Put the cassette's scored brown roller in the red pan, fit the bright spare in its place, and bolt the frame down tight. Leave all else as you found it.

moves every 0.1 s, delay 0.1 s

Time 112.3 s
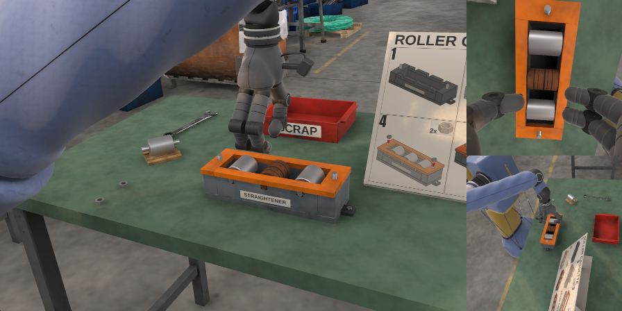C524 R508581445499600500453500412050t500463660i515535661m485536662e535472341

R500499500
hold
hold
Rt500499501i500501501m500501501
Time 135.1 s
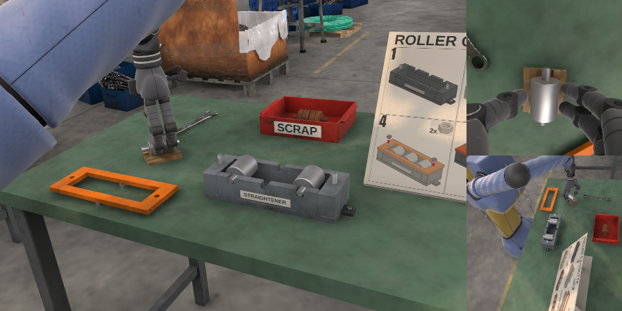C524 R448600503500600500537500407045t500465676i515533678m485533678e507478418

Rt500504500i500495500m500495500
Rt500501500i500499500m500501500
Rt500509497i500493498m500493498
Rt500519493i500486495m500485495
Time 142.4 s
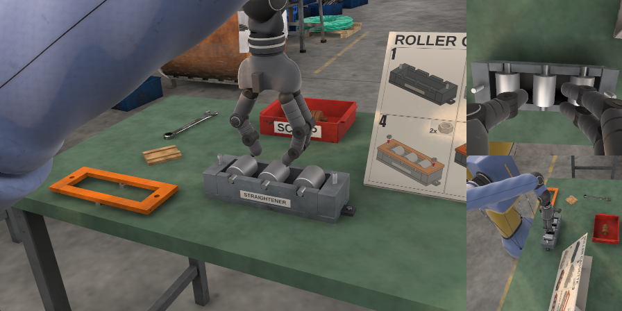C524 R510585445501600501587500451047t500465676i515534678m485534678e533470341

R475489504500516500500t500476500i500524500m500524500
R463489506500519500500t500474500i500527500m500526500
R454491508500520500500t500481500i500520500m500520500e492492521
R449494509500520500500m500511499e491491525
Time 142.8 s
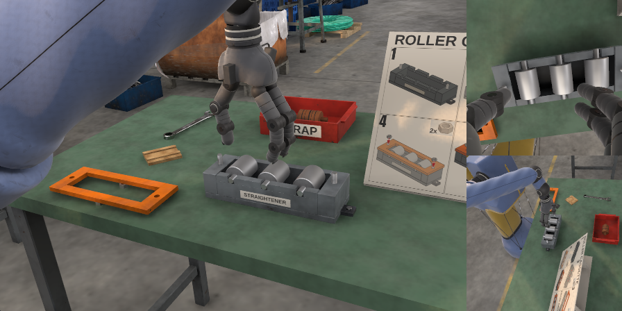C524 R498581447501600501573500432102t500437677i515562679m485561679e532468345

R446496510500522501500t500496499e490493529
R446499510500524501500
R447499510500524501500
R446499509500524501500
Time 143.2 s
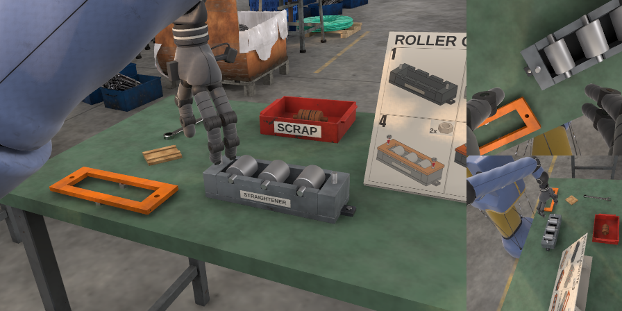C524 R476580452502600501546500411116t500430676i515568678m485568678e527463358

R446499509500525501500e488497534
R446500510500525501500e485496536
R446500510500525501500e484497537
R446502510500525501500e484501539
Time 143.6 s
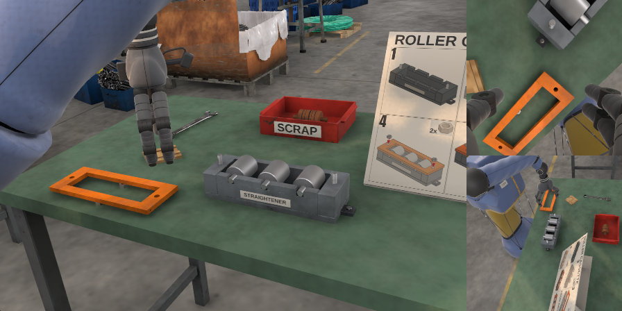C524 R454580456502600500512500401116t500430676i515568678m485568678e521461374

R449511509500526502500e486507540
R452520508500528502500e487512542
R463527507500527501500
R472530505500524501500
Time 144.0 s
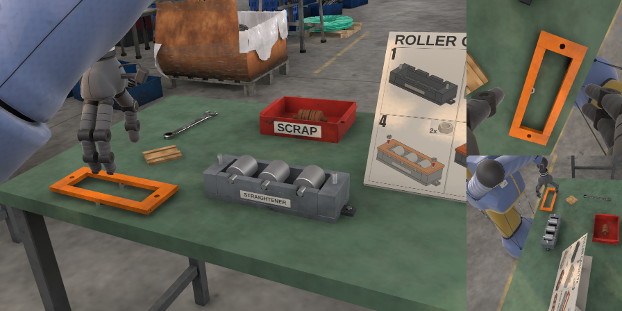C524 R434586460501600500473500404116t500430676i515568678m485568678e513461392

R483525503500517501500
R491517501501510501500
R496508500
R498502500500501500500
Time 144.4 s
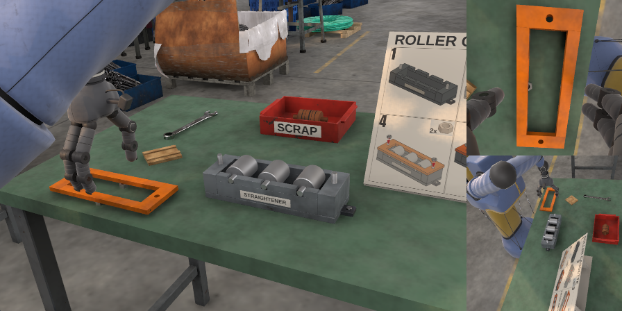C524 R428596461500600500452500412116t500430676i515568678m485568678e511469404

hold
R498499500
hold
R499504500
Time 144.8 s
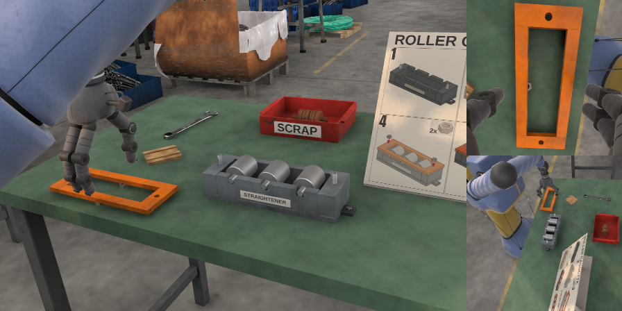C524 R428596461500600500452500412116t500430676i515568678m485568678e511469404

R500510500500499500500
R500515501
R500517501e502510507
R499515500
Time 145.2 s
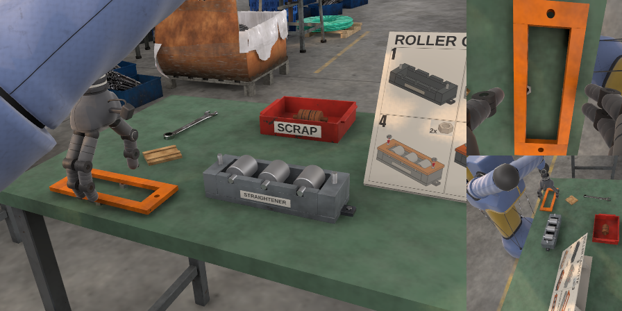C524 R428601462500600499453499412116t500430676i515568678m485568678e512472406

R499511499
R499506499
hold
hold
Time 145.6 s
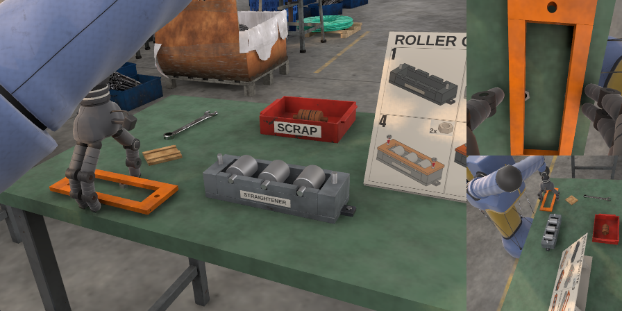C524 R428605461500600500453500412116t500430676i515568678m485568678e512475409

Rt500508500i500497499m500495500
Ri500496499m500494500
Ri500496500m500494500
Rt500501500i500494500m500494500
Ri500494500m500494500
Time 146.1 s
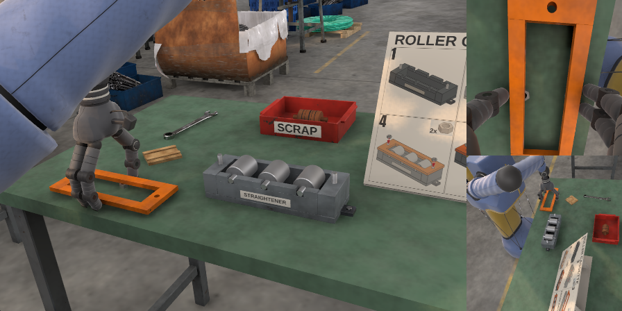C524 R428605461500600500453500412104t500437676i515564678m485562678e512475409

Rt500501500i500495500m500494500
Rt500503500i500494500m500499500
Rt500504500i500499500
Rt500504500
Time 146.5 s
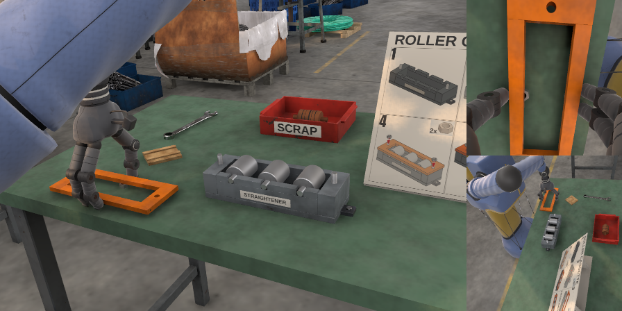C524 R428605461500600500453500412099t500439676i515560678m485560678e512475409

Rt500499500i500499500m500499500
Rt500509500i500490500m500490500
Rt500520499i500481500m500481500
Rt500529497i500475499m500475499
R499495501
R499490501t500530496i500476498m500476498
